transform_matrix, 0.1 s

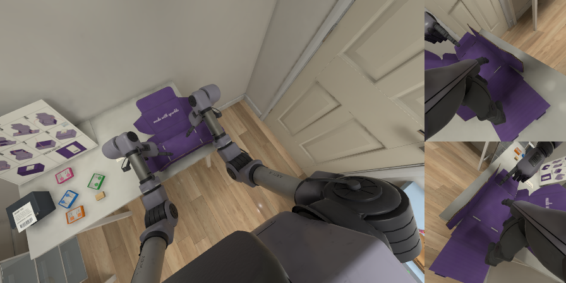R 513 -148 875, -1 -22 -98, 4 97 -22, 59, tips 16 17 109, 30 143 97, 5 40 64, -11 38 59, -27 36 54. L 501 163 835, 4 22 -98, 19 96 22, 59, tips 16 -17 108, 30 -143 97, 5 -40 64, -11 -37 58, -27 -36 54. Base. Camera 205 -27 1583, 27 -16 -95, -52 -86 0
right matrix: -0.999 0.035 -0.007 0.513 0.036 0.975 -0.221 -0.148 -0.001 -0.221 -0.975 0.875; gripper: 0.059; thumb: 0.016 0.017 0.109; index: 0.030 0.143 0.097; middle: 0.005 0.040 0.064; ring: -0.011 0.038 0.059; little: -0.027 0.036 0.054
left matrix: -0.982 0.186 0.040 0.501 0.190 0.957 0.218 0.163 0.003 0.222 -0.975 0.835; gripper: 0.059; thumb: 0.016 -0.017 0.108; index: 0.030 -0.143 0.097; middle: 0.005 -0.040 0.064; ring: -0.011 -0.037 0.058; little: -0.027 -0.036 0.054
base: 0.000 0.000 0.000

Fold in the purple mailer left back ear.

right thumb: 0.015 0.018 0.108; ring: -0.011 0.038 0.060
left matrix: -0.991 0.133 0.028 0.521 0.136 0.966 0.220 0.188 0.003 0.222 -0.975 0.835; ring: -0.011 -0.038 0.059; little: -0.027 -0.037 0.055
